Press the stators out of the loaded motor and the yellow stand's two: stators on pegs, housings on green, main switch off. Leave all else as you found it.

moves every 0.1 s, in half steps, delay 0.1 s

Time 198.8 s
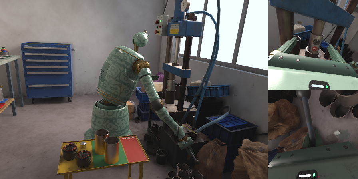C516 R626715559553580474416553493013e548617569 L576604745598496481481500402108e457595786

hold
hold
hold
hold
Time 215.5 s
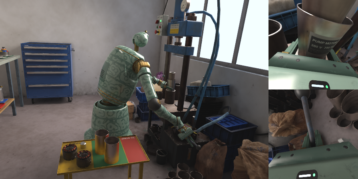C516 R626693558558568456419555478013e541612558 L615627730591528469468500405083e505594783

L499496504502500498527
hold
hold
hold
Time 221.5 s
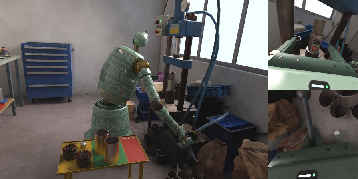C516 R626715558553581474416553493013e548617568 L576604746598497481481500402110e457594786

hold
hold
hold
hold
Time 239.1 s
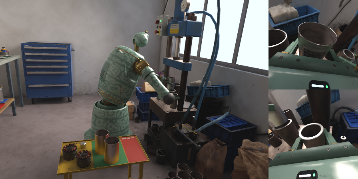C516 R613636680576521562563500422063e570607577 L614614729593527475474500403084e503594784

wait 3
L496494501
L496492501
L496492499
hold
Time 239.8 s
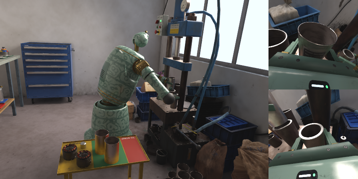C516 R613636680576521562563500422063e570607577 L614613729593527475474500403084e503593784

hold
hold
R498498498500504500500 L500496502494500501500
R497502496500510500500 L503498504488500504500
R497506496500512500500 L503500508484500504500
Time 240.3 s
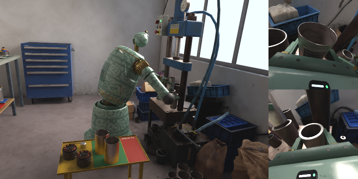C516 R613637680577521560561500421063e570607577 L614613730593527474474497403084e503593784

R499508494502514498500 L503500508482500504500
R499506494502514498500 L503500508482500504500
R497506494500514500500 L503498506488500502500
R497506496500514500500 L501502504494500501500
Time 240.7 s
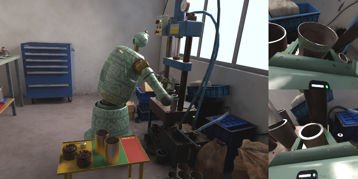C516 R613640679583521552553500415063e567612580 L615614731592527471474484405084e503593785

R497508496500514500500 L498506500
R497506496500512500500 L499504504
R497504494500510500500 L501498510
R498498498 L502496514504500497500
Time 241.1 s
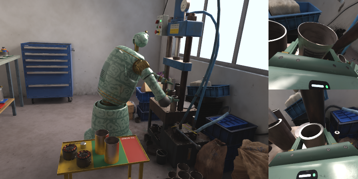C516 R613643679587521544545500411063e564616584 L616616732592527470474483405084e502594784

R500500498500502498524 L500498512508500497500
L499500506514500496500
L498504500522498495500
L497506496525498493500
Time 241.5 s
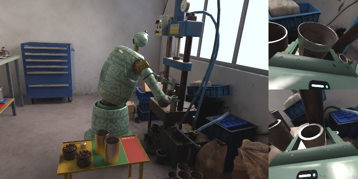C516 R613642678588520542543500410087e563617585 L616616732592527471474487404084e502593784

R494500499 L497508494523500493500
R474494489 L497508496516500496500
R449488479 L496508499
R420486476e470508472 L496502501
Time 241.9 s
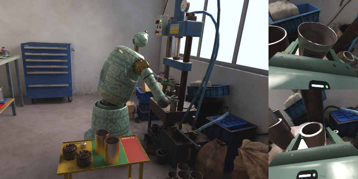C516 R610642677588521543544500410087e562617584 L615618730593527474474499404084e503596783

R402490489502496498500 L498500502502498500524
R402506521501492494500 L498500502
R408522554501488492523
R415532574501486490500
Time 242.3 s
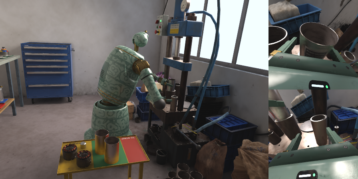C516 R591642678587518546547499412092e555620581 L615618731593527475474500403108e503596783

R420534581501486490500 L494498501
R429536588501482492500e483524573 L473490506500502500500
R444536594501478494500e500514573 L447486513
R484534595499470496500e529496565 L426496520500502502500
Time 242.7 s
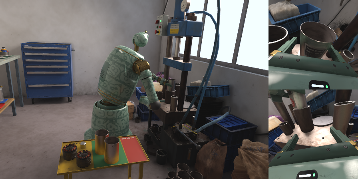C516 R575650695582512556557496418110e548627595 L612618731593527475474500403108e501596784

R526530591498466502500e557476553 L422516522502504502500
R567520576495466507500e582458538 L449554515503508504500
R590512559495468511500e592446524 L483588506501510504500
R603508545493468511500 L502590500501510504500
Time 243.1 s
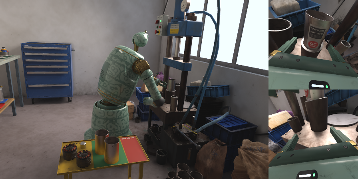C516 R582656713568514572574496432110e558624607 L599625735591529472470500405108e488594788

R600502537493470511500 L504566499501508504500
R585498529495476509500 L502534500
R565500520497484508500
R536500509
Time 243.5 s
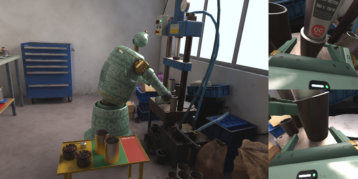C516 R600657720552520583585499447110e573613611 L600637735589531468466500406108e488600785

R512498502498496502500
hold
hold
hold
hold
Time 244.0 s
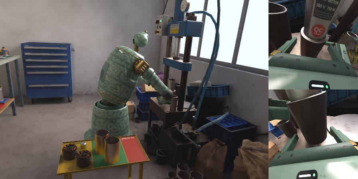C516 R603657721549522584586500450110e576610612 L600637735589531468466500406108e488600785

hold
L500500500
hold
hold
L500498500
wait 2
R508502513 L519504491
R516506526 L536512483
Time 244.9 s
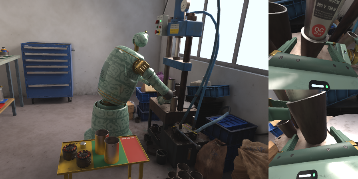C516 R603657721549522584586500450110e576610612 L600637735589531468466500406108e489600785

R521508536500502500500 L546516480
R521508536 L548516480
R521508536 L546514482
R521510534 L540514483502502500500
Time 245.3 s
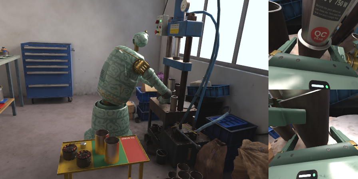C516 R607659728550522584586500449110e574610620 L609640732589531468466500406108e497603780

R518508532 L523508489
R516506528
R510502517 L498498500500498500500
R503500506500500500460 L498498502500498500460
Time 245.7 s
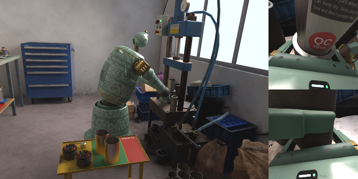C516 R612661735550521584586500449110e571610629 L615642729589531467465501406108e503604777

R500500500500500500460 L498500500500500500460
R496500501500500500490 L498498500500500500460
R496500499500500500490 L500498500500500500490
R496500499500500500490 L500498500500500500490
L500498500500500500490
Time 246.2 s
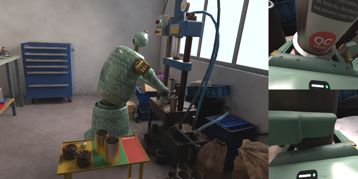C516 R613661736550521584586500449107e571610631 L615642729589532467466500406106e503604777

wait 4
R490498499 L492494499
R480494501 L482492500
R462494499 L464492501
R448494501 L450490501
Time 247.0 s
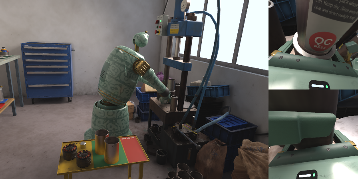C516 R612661735550522584586500449107e571610630 L614642729589532467465500406106e502604778

R438494502e490510489 L439490500
R436492500 L437490500
R434492501 L436490500
R434492503 L436490500
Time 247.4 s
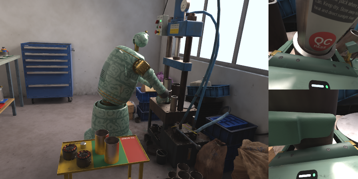C516 R601661735550522584586500449107e570612627 L603643730589532468466500406106e492604780

R434492503 L437490500
R436492500 L437490498
R439492500 L441488498
R450492501 L451490498
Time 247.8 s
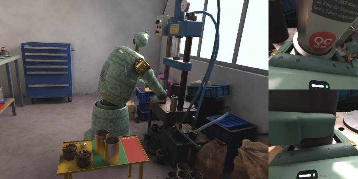C516 R586661735550522584586500449107e565617625 L589643730589532468466500406106e478604782

R476494501 L478490499
R498496500 L500492500
R504494497498500498500 L511490505492500501500
R501490496496500501500 L514488512485500506500
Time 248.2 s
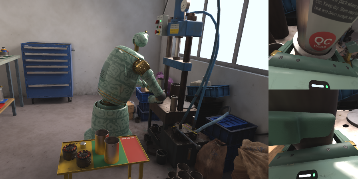C516 R582661735550522584586500449107e563618625 L585643730589532468466500406106e475604783

R502486498492500503500 L517486520477500511500
R502486502490502503500 L519484524475500511500
R504484503490502503500 L522486525472500514500
R506484503490502503500 L522486527472498514500
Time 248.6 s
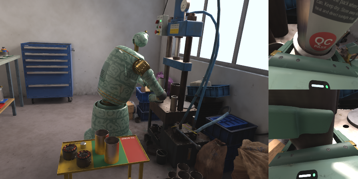C516 R583660736549528583586501449107e566616625 L587641733586535463465488407106e478599786

R504484503490502503500 L520488526476496513500
R504486501492502501510 L515490520481496511500
R504490503 L512492513487496506500
R504498499
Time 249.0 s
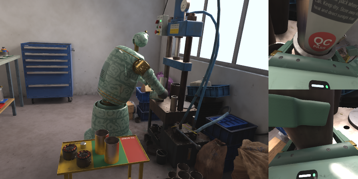C516 R584658738547536581586501450110e569613627 L590640737583536457466471410106e483593789

R492512485498502500500 L504494503
R474522459494502503500e500510472 L503494504496498501500
R461534435492500503500
R454542425493500505460
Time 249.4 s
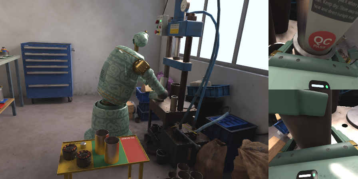C516 R582660734548538579586500448110e568614625 L590640737583536457467470411106e483593789

R457538433493500505460
R469526450494500503460
R486516472496500501490
R493506493500500500490
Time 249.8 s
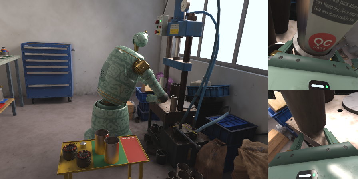C516 R574667721547543577586500448070e567618614 L590640737583536457467470410106e483593789

R498500500500500500500
R500498500
hold
hold
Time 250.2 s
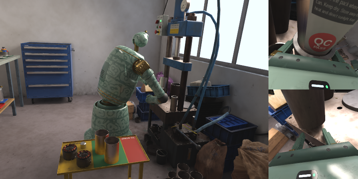C516 R573668720546544577586500449060e566618613 L590640737583536458467470410106e483593789

hold
R506498511 L504490503492498503500
R513498522 L505488505490498503500
R514498526
R511496523
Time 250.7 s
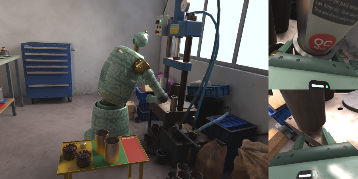C516 R575668722546544577586500449060e567618615 L590640738583537457468469411106e484592790

R508492517 L502486498498498498500
R506486511 L499484492501498496500
R503480506 L494476483509498491500
R503472506 L486468474516500486500
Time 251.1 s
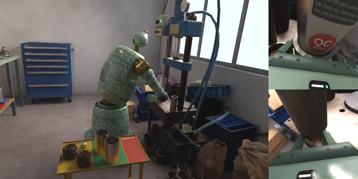C516 R577668725546545577586500448060e567617618 L590640738583537458468470410106e483592790

R503464504 L481458464522500483500
R503460504 L479452462524502481500e479518491
R503456504 L479450462524504481500e483514492
R505450505 L481448464522504481500
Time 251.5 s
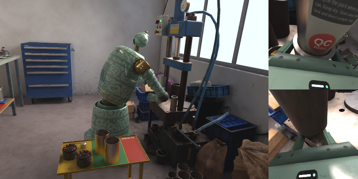C516 R576667724545546576586500449060e568616617 L588636733587535465468487406106e480596788

R505434505 L486436474514504486500
R505420507e524476497 L490428483
R505406509e528472498 L495416491
R509400509e530470498 L497406490
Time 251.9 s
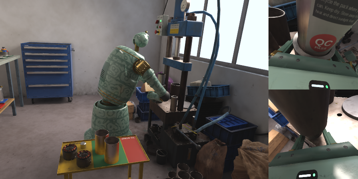C516 R576659724546546576586499448061e572613616 L586625730589533469467501406106e479592790

R531412506 L519416487
R557434503 L545438486
R575456500 L565464485
R581466501 L571476485
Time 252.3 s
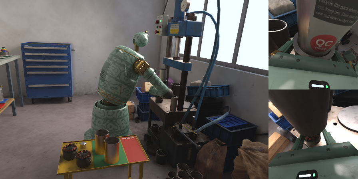C516 R581649724546546576586499449061e577608614 L591614730589533468466501406106e485588792

R581468499 L568478483
R577472500 L564482483
R561490502 L549502486
R543512502 L531524488
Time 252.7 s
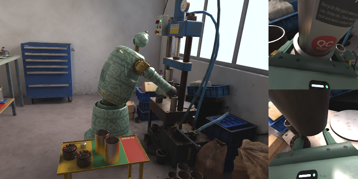C516 R599649722545546576586500449061e582602612 L609614728589532468466501406106e501589787

R521528503 L509540489
R509530505 L497542490
R501528506 L489538489
R501520506 L491532491498500498500
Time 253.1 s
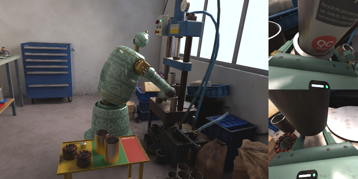C516 R603659722545546576586500449061e579606614 L613625728589532468466500406106e502595784

R503504508 L498522500488502504500
R503494508 L506516511479502511500
R506484511 L508510517476500513500
R506478511 L508506515476500513500
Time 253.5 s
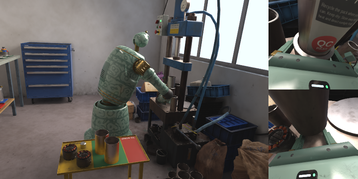C516 R603668722545546576586500449061e575610615 L614634730587533465466492406106e502597782

R505478509 L508502513477500511500
R505482507 L508500511481500509500
R500488502 L503496506490500503500
R495494495 L500494500
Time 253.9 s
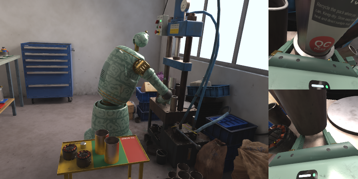C516 R603669722545545577586500449061e574611616 L617638735584536460468473409106e507592783

R487496479
R479494466
R474484457502502500500 L497496494502500498500
R470468454504504501500 L492496489509500493500
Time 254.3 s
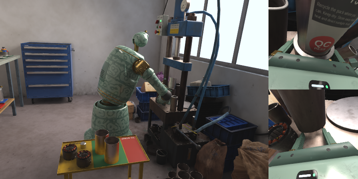C516 R600668718546544577586500448060e573612609 L616638735584536460468474409106e507593782

R453464438509510505500 L490498483515502488500
R436470426513516508540e469520417 L490498483518502485500
R424472427513524508540 L490498483518500485500
R419470448511528509538 L490498487516500486500
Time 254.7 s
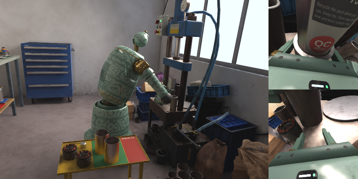C516 R591662706550541576582506443072e570614597 L614640731587535464466488407106e503599780

R426474502501530506500 L492500489511500490500
R439480556490530503500 L497502496507500493500
R452484591484528500500 L512500515503500496500
R460490596482524500500 L520498532507500495500
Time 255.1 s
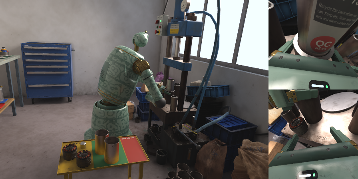C516 R577657706562543565569510428110e557624600 L612641728589532468466500406106e499606777

R468492581484518500500 L520500532506500497500
R478492561486514500500 L515500524502496500500
R488496532 L510500517
R494496513 L510506511502496502510
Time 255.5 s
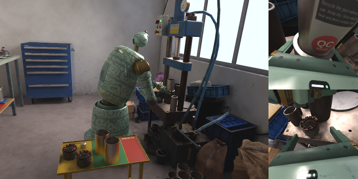C516 R570656722571549550558500418110e544628624 L614641730589531466464500407106e501604777

R498498500
L505506505
hold
L497502508
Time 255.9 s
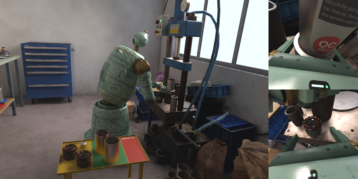C516 R570656724571550549557500418110e543628626 L615642731589531467465500406110e502604777

L478496515
L455486524500498500500
L430474533497498504500
L420466535493496509500
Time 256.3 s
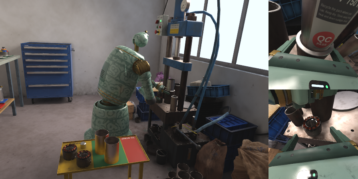C516 R570656724571550549557500418110e543628626 L609640733589531467466499406110e498604779

L437452526491492511500e445460540
L459438509491490509500e467466529
L475418497498492498500
L483404496506496487500
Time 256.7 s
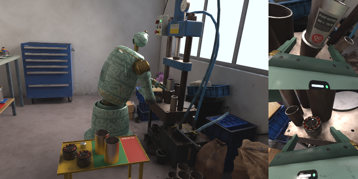C516 R570656724571550549557500418110e543628626 L598629737589535471472492404110e486597787

L487414496508498485500
L490434497506498487500
L494464499505500493500
R500498500 L498486498
